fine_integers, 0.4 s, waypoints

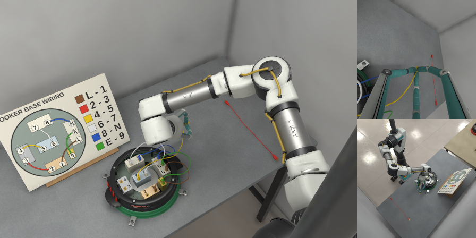R 617 -231 146, 39 -62 -68, -51 -76 39, 2, tips 0 -7 199, 7 3 199, -7 3 199. Base. Camera -43 218 1127, 54 -34 -77, -52 -85 1
61729,-23138,14575,24011,-5315,7507,201,0,-682,19881,681,349,19872,-694,344,19925,0,0,0

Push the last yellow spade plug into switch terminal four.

63469,-16259,16285,28032,824,5421,0,0,-375,19776,66,105,19704,-51,-17,19728,-11,17,-2
